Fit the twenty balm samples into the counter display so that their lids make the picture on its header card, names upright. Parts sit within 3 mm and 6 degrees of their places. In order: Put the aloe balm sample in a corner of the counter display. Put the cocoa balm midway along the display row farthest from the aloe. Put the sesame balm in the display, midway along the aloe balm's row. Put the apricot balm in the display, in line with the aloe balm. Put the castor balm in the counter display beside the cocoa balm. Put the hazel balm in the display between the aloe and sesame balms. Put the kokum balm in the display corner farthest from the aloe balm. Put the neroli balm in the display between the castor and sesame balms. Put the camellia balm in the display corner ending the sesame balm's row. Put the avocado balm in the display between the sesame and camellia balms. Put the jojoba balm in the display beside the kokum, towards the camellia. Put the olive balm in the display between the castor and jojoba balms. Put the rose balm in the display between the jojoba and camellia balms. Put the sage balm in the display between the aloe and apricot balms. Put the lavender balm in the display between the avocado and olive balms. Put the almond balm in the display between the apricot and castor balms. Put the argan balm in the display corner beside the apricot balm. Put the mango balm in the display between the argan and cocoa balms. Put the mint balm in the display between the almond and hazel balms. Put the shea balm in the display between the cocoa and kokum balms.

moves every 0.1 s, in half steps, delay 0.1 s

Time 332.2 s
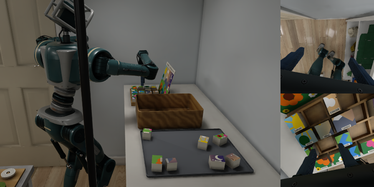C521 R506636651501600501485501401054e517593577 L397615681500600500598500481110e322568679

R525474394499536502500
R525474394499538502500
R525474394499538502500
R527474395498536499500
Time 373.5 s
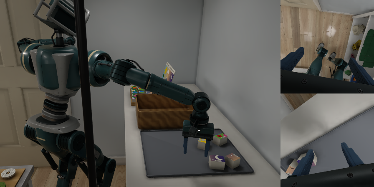C521 R562637442500600500402500520068e491560456 L381615651500600500600500498110e307568636

B497470531
B497474527
B497478522
B498483517
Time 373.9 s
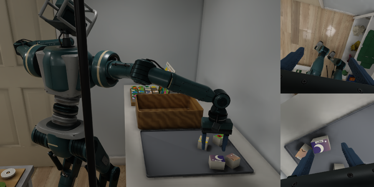C521 R578637449500600500401500513068e504560458 L382615644500600500600500506110e309568624

B499489511
B500495506
hold
hold
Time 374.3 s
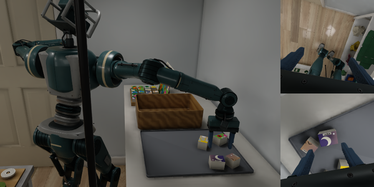C521 R584637452500600500400500510068e511560459 L382615641500600500600500509110e310568618

hold
hold
R498514495
R495526491
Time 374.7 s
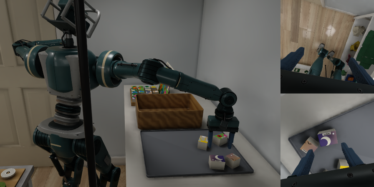C521 R583637452500600500400500510068e511560459 L382615641500600500600500509110e310568618

R495530488500502500500
R495526491
R496516494
hold
